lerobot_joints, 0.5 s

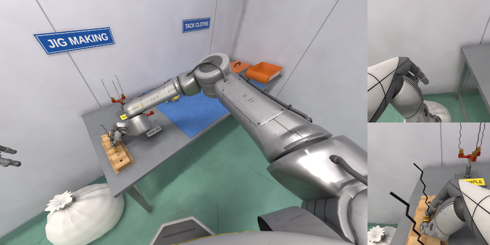R joints 96 16 -101 82 -137 21 -56, 564 265 46, -21 63 -75, 94 33 1, 7, tips 16 34 134, 17 68 135, 7 47 80, -11 43 71. L joints 58 121 -77 115 -94 36 -106, 465 526 163, 19 -35 -92, -69 -72 13, 49, tips 11 -6 134, 16 -96 136, 7 -47 80, -11 -43 71. Torso joints 649. Base. Camera 134 -13 550, 69 -14 -71, -20 -98 0
{"right_j1.pos": 96.2, "right_j2.pos": 15.7, "right_j3.pos": -100.6, "right_j4.pos": 82.5, "right_j5.pos": -137.4, "right_j6.pos": 20.8, "right_j7.pos": -55.7, "right_grip.pos": 7, "right_thumb_x.pos": 15.8, "right_thumb_y.pos": 34.1, "right_thumb_z.pos": 134.1, "right_index_x.pos": 16.8, "right_index_y.pos": 67.9, "right_index_z.pos": 135.4, "right_middle_x.pos": 6.8, "right_middle_y.pos": 46.5, "right_middle_z.pos": 80.0, "right_ring_x.pos": -11.1, "right_ring_y.pos": 43.5, "right_ring_z.pos": 71.1, "left_j1.pos": 58.4, "left_j2.pos": 121.0, "left_j3.pos": -77.0, "left_j4.pos": 114.9, "left_j5.pos": -93.6, "left_j6.pos": 35.7, "left_j7.pos": -105.8, "left_grip.pos": 47, "left_thumb_x.pos": 11.3, "left_thumb_y.pos": -5.8, "left_thumb_z.pos": 133.9, "left_index_x.pos": 15.8, "left_index_y.pos": -95.5, "left_index_z.pos": 135.9, "left_middle_x.pos": 6.5, "left_middle_y.pos": -46.8, "left_middle_z.pos": 79.8, "left_ring_x.pos": -10.7, "left_ring_y.pos": -43.3, "left_ring_z.pos": 71.4, "t1.pos": 649.4, "forward.pos": 0.0, "left.pos": 0.0, "turn_left.pos": 0.0}

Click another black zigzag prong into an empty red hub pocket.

{"right_j1.pos": 96.2, "right_j2.pos": 15.7, "right_j3.pos": -100.6, "right_j4.pos": 82.4, "right_j5.pos": -137.5, "right_j6.pos": 20.8, "right_j7.pos": -55.7, "right_grip.pos": 0, "right_thumb_x.pos": 15.9, "right_thumb_y.pos": 38.5, "right_thumb_z.pos": 134.1, "right_index_x.pos": 17.4, "right_index_y.pos": 60.4, "right_index_z.pos": 135.4, "right_middle_x.pos": 6.7, "right_middle_y.pos": 46.6, "right_middle_z.pos": 80.2, "right_ring_x.pos": -11.1, "right_ring_y.pos": 43.5, "right_ring_z.pos": 71.2, "left_j1.pos": 58.4, "left_j2.pos": 121.0, "left_j3.pos": -76.9, "left_j4.pos": 114.8, "left_j5.pos": -93.5, "left_j6.pos": 35.8, "left_j7.pos": -105.9, "left_grip.pos": 47, "left_thumb_x.pos": 11.1, "left_thumb_y.pos": -6.0, "left_thumb_z.pos": 133.9, "left_index_x.pos": 15.8, "left_index_y.pos": -94.9, "left_index_z.pos": 135.9, "left_middle_x.pos": 6.5, "left_middle_y.pos": -46.8, "left_middle_z.pos": 79.9, "left_ring_x.pos": -10.7, "left_ring_y.pos": -43.0, "left_ring_z.pos": 71.8, "t1.pos": 649.2, "forward.pos": 0.0, "left.pos": 0.0, "turn_left.pos": 0.0}
